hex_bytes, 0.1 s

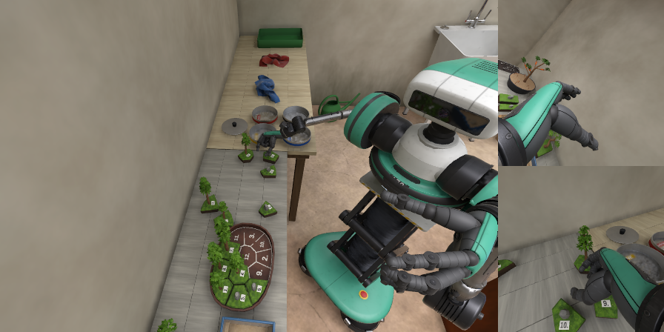R 21 896 901, -45 76 -47, -71 1 70, 23, tips 15 20 125, 15 74 126, 6 43 74, -10 40 66, -21 39 59. L 176 320 167, -95 2 32, 32 13 94, 96, tips 15 12 123, 21 -106 124, 4 -106 125, -13 -107 122, -28 -104 102. Base. Camera 1001, -4 74 67, 100 5 0

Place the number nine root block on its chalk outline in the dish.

6FF81477A7FA80280BC29800800800800800800800800800800800800800800800800800800800800800000800800800800800800800800800800800800800800800800800800
